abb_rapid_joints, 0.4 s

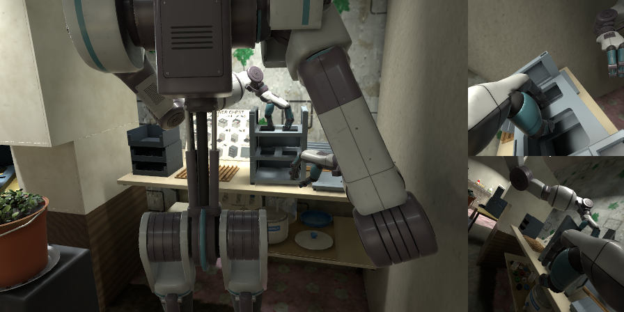R joints -22 15 25 122 89 -58 -70, 378 -298 853, 42 38 -83, 63 54 56, 19, tips 21 38 153, 30 78 154, 6 77 154. L joints 66 -1 -53 68 71 -79 -48, 673 -265 987, -1 -3 -100, 17 98 -3, 29, tips 21 -33 153, 30 -82 155, 5 -83 155. Torso joints 554. Base. Camera -726 -71 1253, 96 1 -27, 0 -100 -3
T_ROB_R: MoveAbsJ [-22.5,15.2,24.8,121.6,89.4,-57.5,-70.3], vmax, fine, tool0;
T_ROB_R: g_MoveTo 18.6;
T_ROB_R: Set_thumb [21.3,38.4,152.8];
T_ROB_R: Set_index [29.6,77.6,154.3];
T_ROB_R: Set_middle [6.1,77.2,154.5];
T_ROB_L: MoveAbsJ [65.8,-1.4,-52.6,67.9,71.2,-79.3,-47.9], vmax, fine, tool0;
T_ROB_L: g_MoveTo 29.4;
T_ROB_L: Set_thumb [21.5,-32.9,153.0];
T_ROB_L: Set_index [30.0,-82.5,155.0];
T_ROB_L: Set_middle [5.3,-82.8,155.1];
Set_torso [554.5];
Set_base [0.0,0.0,0.0];

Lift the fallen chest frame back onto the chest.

T_ROB_R: MoveAbsJ [-22.8,13.6,22.3,130.5,61.6,-56.3,-45.1], vmax, fine, tool0;
T_ROB_R: g_MoveTo 18.0;
T_ROB_R: Set_thumb [21.3,38.5,152.8];
T_ROB_R: Set_middle [6.1,77.3,154.5];
T_ROB_L: MoveAbsJ [65.8,-1.4,-52.6,67.8,71.2,-79.3,-48.0], vmax, fine, tool0;
T_ROB_L: g_MoveTo 38.4;
T_ROB_L: Set_thumb [21.4,-27.0,152.6];
T_ROB_L: Set_index [30.1,-89.7,154.5];
T_ROB_L: Set_middle [5.3,-90.5,154.6];
Set_base [0.1,0.1,0.0];
